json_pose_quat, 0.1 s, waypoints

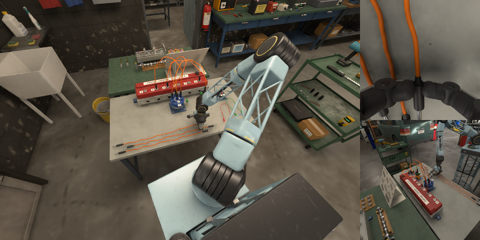R 516 -268 22, 7 -10 -99, 91 -40 10, 7, tips 0 -18 156, 30 112 167, 0 12 159, -30 112 167. Base. Camera 6 169 974, 53 -27 -81, -45 -89 0
{"arm": {"position": [0.516, -0.268, 0.022], "rotation": [0.059, 0.838, 0.543, 0.002], "gripper": 0.007, "thumb": [0.000, -0.018, 0.156], "index": [0.030, 0.112, 0.167], "middle": [0.000, 0.012, 0.159], "ring": [-0.030, 0.112, 0.167]}, "base": [0.000, 0.000, 0.000]}

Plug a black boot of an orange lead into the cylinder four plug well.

{"arm": {"position": [0.525, -0.265, 0.080], "rotation": [0.063, 0.873, 0.483, 0.000], "gripper": 0.000, "thumb": [0.000, 0.000, 0.146], "index": [0.030, 0.104, 0.172], "middle": [0.000, -0.015, 0.138], "ring": [-0.030, 0.104, 0.172]}}
